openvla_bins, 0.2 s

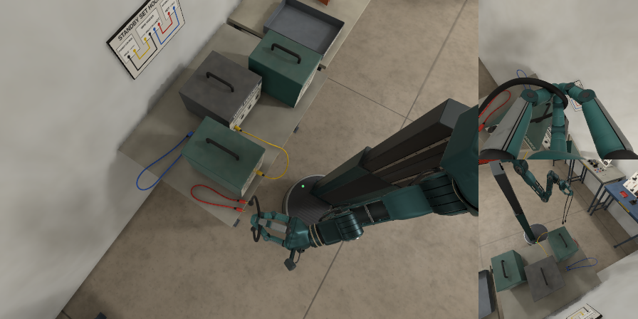R 50 178 698, -93 -27 25, 21 -95 -24, 0, tips 0 -6 154, 6 3 154, -5 3 155. Base. Camera 2102, -3 -29 -96

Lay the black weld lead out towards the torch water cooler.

128 128 128 128 128 128 90 128 128 128 128 128 128 128 128 128 77 127 133
